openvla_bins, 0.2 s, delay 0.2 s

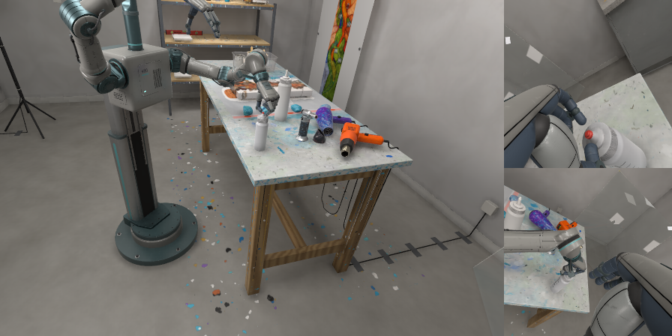R -181 -505 1044, -7 83 56, 99 14 -9, 93, tips 15 -10 122, 21 103 119, 4 105 123, -13 105 119, -28 101 98. L 50 -222 1174, -8 83 55, -57 -49 66, 10, tips 17 -26 104, 17 -70 105, 7 -33 78, -8 -29 70, -18 -31 63. Camera 1511, 7 -83 -56

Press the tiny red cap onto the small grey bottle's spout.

128 128 128 128 128 128 255 128 128 128 128 128 128 128 128 128 128 128 128 128 128 128 128 126 127 128 128 128 31 128 128 128 128 128 128 128 128 128 128 128 129 128 127 129
